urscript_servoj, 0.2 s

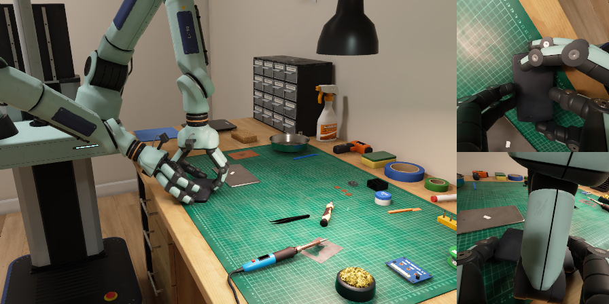R joints -20 85 36 106 27 -57 36, 453 398 775, 44 75 -49, 88 -47 6, 128, tips 0 -77 177, 15 61 180, -15 86 177. L joints 10 29 -17 121 -32 29 49, 463 408 776, 0 0 -100, -53 -85 0, 59, tips 0 41 168, 15 -41 171, -15 -41 171. Torso joints 456. Camera 1440 103 1214, -88 35 -32, 38 92 -2
servoj([-0.3413, 1.4798, 0.6224, 1.8509, 0.4765, -0.9938, 0.6198]) # right
rq_move(41) # right
set_thumb([0.000, -0.077, 0.177]) # right
set_index([0.015, 0.061, 0.180]) # right
set_middle([-0.015, 0.086, 0.177]) # right
servoj([0.1724, 0.5053, -0.2910, 2.1088, -0.5636, 0.5024, 0.8517]) # left
rq_move(156) # left
set_thumb([0.000, 0.041, 0.168]) # left
set_index([0.015, -0.041, 0.171]) # left
set_middle([-0.015, -0.041, 0.171]) # left
set_torso([0.456])

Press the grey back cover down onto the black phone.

servoj([-0.3441, 1.4813, 0.6204, 1.8467, 0.4802, -0.9962, 0.6190]) # right
rq_move(66) # right
set_thumb([0.000, -0.068, 0.178]) # right
set_index([0.015, 0.062, 0.180]) # right
set_middle([-0.015, 0.076, 0.180]) # right
servoj([0.1766, 0.5027, -0.2871, 2.1046, -0.5604, 0.5175, 0.8417]) # left
rq_move(158) # left
set_index([0.015, -0.040, 0.171]) # left
